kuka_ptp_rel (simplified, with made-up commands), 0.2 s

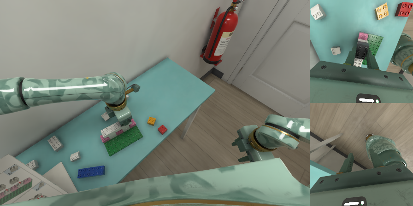R joints 58 87 -107 138 -155 70 -42, 202 -343 71, 1 1 -100, -100 3 -1, 48. L joints 76 25 -101 102 96 -91 42, 394 77 88, 0 1 -100, -92 -40 0, 30. Torso joints 397. Base. Head -9 57. Camera 116 -11 620, 53 -8 -84, -15 -99 0

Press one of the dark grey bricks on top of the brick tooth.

R: PTP_REL {A1 0.10, A2 -0.14, A3 0.08, A4 -0.16, A5 0.25, A6 0.08, A7 -0.15}
L: PTP_REL {A1 -1.44, A2 -0.30, A3 -0.19, A4 -1.43, A5 -1.56, A6 1.04, A7 -1.08}
L: GRIP(0.1)
